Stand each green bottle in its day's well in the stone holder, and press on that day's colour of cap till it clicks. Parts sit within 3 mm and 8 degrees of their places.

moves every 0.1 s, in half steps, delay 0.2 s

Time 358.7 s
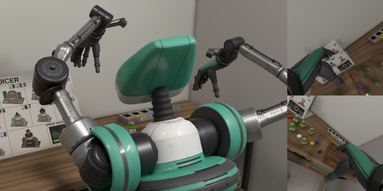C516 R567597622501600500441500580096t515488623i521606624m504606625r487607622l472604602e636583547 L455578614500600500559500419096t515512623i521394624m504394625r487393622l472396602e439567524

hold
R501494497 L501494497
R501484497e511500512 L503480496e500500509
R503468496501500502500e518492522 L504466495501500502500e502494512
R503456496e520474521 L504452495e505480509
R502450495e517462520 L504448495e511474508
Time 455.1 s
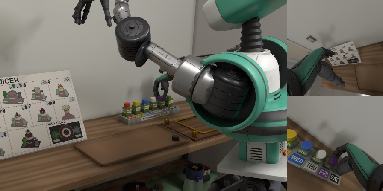C516 R530637731499600501436498577020t513527624i526562625m507562624r490543556l478542551e603571653 L461535601501600500587500451096t515512623i521394624m504394625r487393622l472396602e496537523

Rt500498500i500501500m501501500
Rt500499500i500502500m501502500
R501496497t500498500i500502500m501502500
R500484500t500496500i500506500m500505500r500499502l500499501e502486499
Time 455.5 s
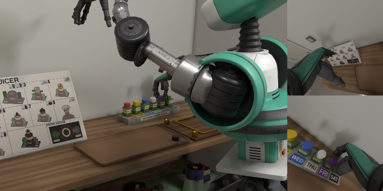C516 R530636731501600500436500576023t513525624i527563625m507564625r490543556l478542551e604570653 L461536603501600500587499451096t515512623i521394624m504394625r487393622l472396602e496537523

R500470496t501493500i499510500m499511500l500500503
R504462469t502495500i498508500m499509500r500498506l501499504
R510466436m499505500r500499504l501498506
R515478411498500501500
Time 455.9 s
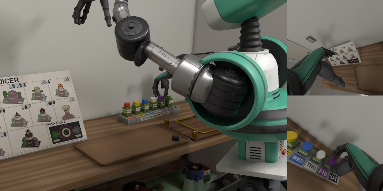C516 R530633730500600500436500576034t513521624i526570626m507570625r490542557l477541552e605568653 L461536602501600500587499451096t515512623i521394624m504394625r487393622l472396602e497537523

R516492392i499501500r500500502l500500502
R519506384r500500502l501500502
R516510383498498501500r500500502
R516516383r500500502
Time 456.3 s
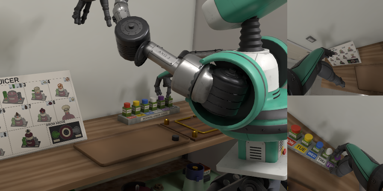C516 R533628714500600501436500577042t515518624i524575625m506575625r490541562l478540558e620565652 L461536602501600500587499451096t515512623i521394624m504394625r487393622l472396602e496537523

R516520383r500500502
R519522384497500499500r500500502
R520524386
R518524387
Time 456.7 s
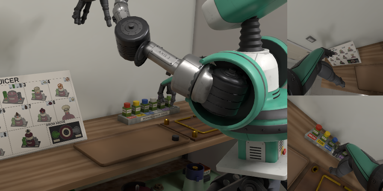C516 R536630694500600501435499576042t515518624i524575625m506575625r490541564l479539559e633564649 L461536602501600500587499451096t515512623i521394624m504394625r487393622l472396602e496537523

R518528387497498499500
R516530388
R517530390497500499500
R517532394
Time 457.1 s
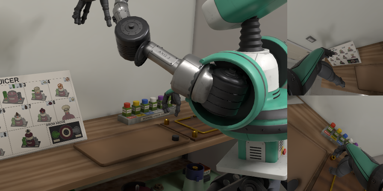C516 R540636668500600501435499576042t515518624i524575625m506575625r490541566l479539559e638564647 L461536602501600500587499451096t515512623i521394624m504394625r487393622l472396602e496537523

R516534401
R511530426
R507524453
R502514478
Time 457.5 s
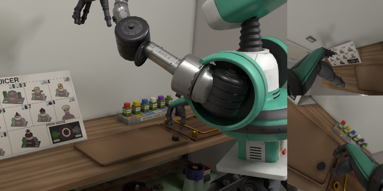C516 R543643646500600501435499576042t515518624i524575625m506575625r490541566l479539559e637565647 L461536602501600500587499451096t515512623i521394624m504394625r487393622l472396602e496537523

hold
hold
hold
hold
